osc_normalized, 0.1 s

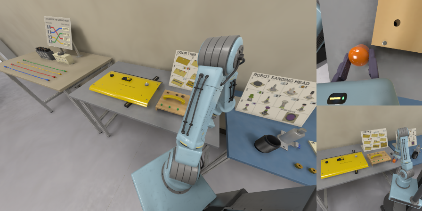R 216 -280 22, 22 36 -91, 85 -53 0, 42. Head -30 47. Camera 9 145 595, 59 -34 -73, -50 -87 0

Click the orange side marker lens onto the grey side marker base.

[0.000, 0.000, 0.037, 0.000, 0.000, 0.000, 0.13, 0.000, 0.000]
